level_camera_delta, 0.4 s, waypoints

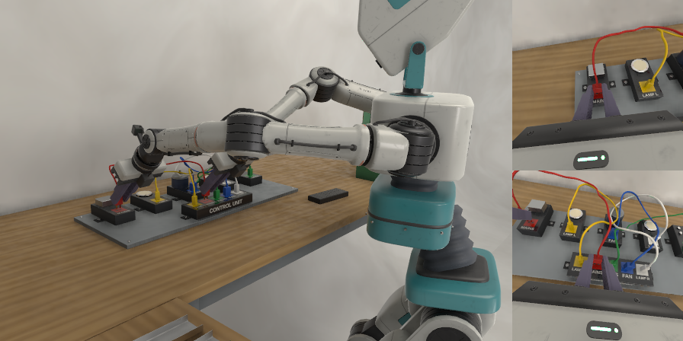R -132 389 1277, -52 72 46, 67 0 75, 21. L -364 393 1181, -53 71 47, 66 0 75, 21. Base. Camera 474, 1 25 97, 100 -3 0

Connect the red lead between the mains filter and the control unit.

R501510500500500500479 L500509500500500499479
